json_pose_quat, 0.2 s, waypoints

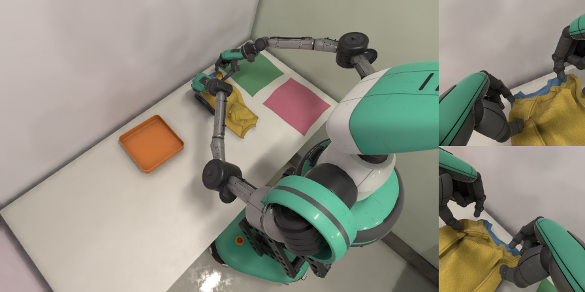R 637 -210 115, 3 30 -95, 91 40 15, 18, tips 15 24 124, 15 70 125, 7 44 74, -10 40 66, -22 40 59. L 631 -95 111, 15 -28 -95, -99 -7 -14, 18, tips 15 -24 124, 15 -70 125, 6 -44 74, -10 -41 66, -22 -39 59. Base. Camera 129 458 992, 26 -39 -88, -71 -69 10
{"right": {"position": [0.637, -0.210, 0.115], "rotation": [0.070, -0.532, -0.833, -0.135], "gripper": 0.018, "thumb": [0.015, 0.024, 0.124], "index": [0.015, 0.070, 0.125], "middle": [0.007, 0.044, 0.074], "ring": [-0.010, 0.040, 0.066], "little": [-0.022, 0.040, 0.059]}, "left": {"position": [0.631, -0.095, 0.111], "rotation": [0.048, 0.715, -0.681, 0.153], "gripper": 0.018, "thumb": [0.015, -0.024, 0.124], "index": [0.015, -0.070, 0.125], "middle": [0.006, -0.044, 0.074], "ring": [-0.010, -0.041, 0.066], "little": [-0.022, -0.039, 0.059]}, "base": [0.000, 0.000, 0.000]}

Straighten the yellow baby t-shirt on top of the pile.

{"right": {"position": [0.619, -0.215, 0.136], "rotation": [0.064, -0.558, -0.817, -0.133], "middle": [0.007, 0.044, 0.073], "little": [-0.021, 0.039, 0.060]}, "left": {"position": [0.612, -0.088, 0.132], "rotation": [0.047, 0.691, -0.707, 0.145], "middle": [0.006, -0.044, 0.075], "little": [-0.021, -0.039, 0.059]}}
